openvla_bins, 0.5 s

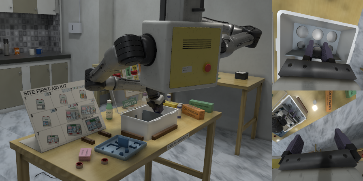R 329 -235 1688, -3 97 23, 83 -10 54, 94. L 131 111 1666, 28 76 59, 79 17 -59, 26. Base. Camera 588, 3 -97 -23

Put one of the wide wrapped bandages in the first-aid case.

128 128 128 128 128 128 255 128 130 129 128 128 128 112 128 128 128
